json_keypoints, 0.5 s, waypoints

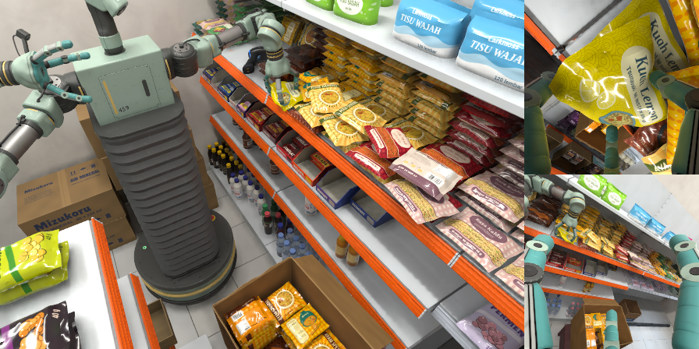R 282 -112 1409, 26 96 -7, 97 -26 3, 142, tips 0 -82 147, 71 41 147, -71 41 147. L 233 521 1110, 2 15 -99, 9 98 15, 99, tips 0 58 147, 50 -29 146, -49 -28 146. Camera 1256 -80 1764, -67 32 -67, 48 88 -7
{"right": {"points": [250.8, -227.2, 1417.3, 203.8, -90.7, 1406.2, 360.3, -132.6, 1411.5], "thumb": [0.0, -81.8, 146.7], "index": [70.7, 40.8, 146.7], "middle": [-70.7, 40.8, 146.7]}, "left": {"points": [230.6, 502.4, 1228.5, 237.7, 579.4, 1119.1, 227.5, 462.2, 1100.8], "thumb": [0.0, 58.0, 146.5], "index": [50.2, -29.2, 146.5], "middle": [-49.3, -27.7, 146.2]}}

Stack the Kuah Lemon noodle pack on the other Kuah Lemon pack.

{"right": {"points": [250.8, -226.8, 1417.2, 203.8, -90.3, 1406.2, 360.3, -132.2, 1411.6]}, "left": {"points": [230.7, 502.8, 1227.9, 239.6, 600.9, 1121.7, 225.7, 441.3, 1097.0], "thumb": [0.0, 88.5, 144.3], "index": [80.6, -45.7, 142.1], "middle": [-75.4, -43.9, 145.1]}}
